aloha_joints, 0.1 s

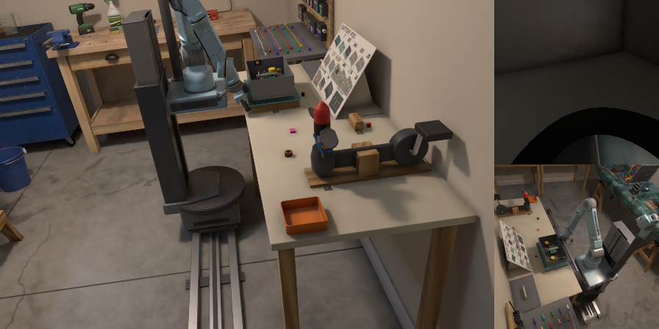R joints 91 37 32 140 29 -1 -95, 267 -296 837, 34 1 -94, 1 -100 0, 24. Torso joints 499. Base. Camera 226 -1924 1539, 1 85 -52, 99 -7 -11
[1.592, 0.640, 0.567, 2.449, 0.503, -0.018, -1.650, 0.34, 0.499, 0.000, 0.000, 0.000]

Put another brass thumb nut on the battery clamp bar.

[1.623, 0.626, 0.575, 2.460, 0.488, -0.004, -1.660, 0.00, 0.499, 0.000, 0.000, 0.000]
